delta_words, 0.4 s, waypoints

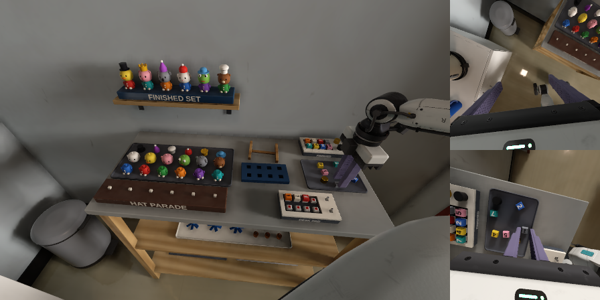R 370 481 390, 0 100 0, -1 0 -100, 23. L -475 206 156, 0 100 0, 88 0 48, 128. Base. Head -29 42. Camera 517, 0 67 74, 100 0 0

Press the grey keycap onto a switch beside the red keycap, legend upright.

R down 11 away 1 tipaway 0 L right 0 B500500500
